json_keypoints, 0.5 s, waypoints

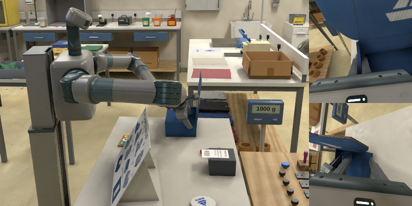R 606 12 901, 37 58 -73, -13 -74 -66, 70. L 655 251 827, 78 -14 -61, -17 -98 0, 9. Base. Camera 308 -1780 1617, 6 94 -33, 100 -7 -2
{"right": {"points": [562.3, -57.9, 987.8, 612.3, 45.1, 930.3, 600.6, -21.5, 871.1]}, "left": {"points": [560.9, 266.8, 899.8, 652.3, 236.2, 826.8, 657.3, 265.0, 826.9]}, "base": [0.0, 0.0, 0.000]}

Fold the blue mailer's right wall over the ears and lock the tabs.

{"right": {"points": [541.0, -6.0, 982.0, 616.5, 61.0, 905.9, 604.4, -10.7, 872.7]}, "left": {"points": [559.6, 268.0, 892.6, 654.5, 240.6, 823.7, 658.1, 260.3, 823.7]}, "base": [0.2, 0.0, 0.000]}
